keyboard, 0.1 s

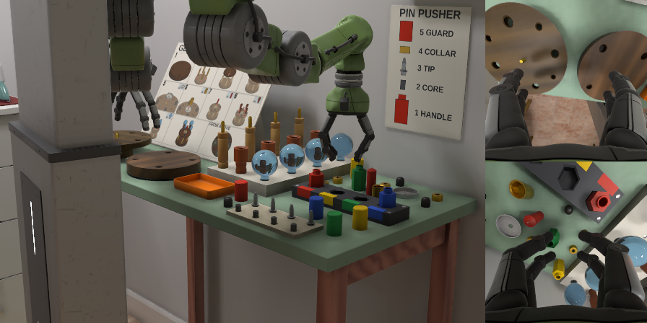R 227 363 1467, 0 100 -1, -98 0 21, 38, tips 18 -27 147, 18 27 147, -18 26 146, -18 -26 146. L -283 338 1711, 0 100 0, 77 0 -64, 126, tips 18 74 147, 18 -74 147, -18 -74 147, -18 74 147. Base. Camera 448, 0 25 97, 100 0 0

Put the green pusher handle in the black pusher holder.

R> d8 f2 w5 q5
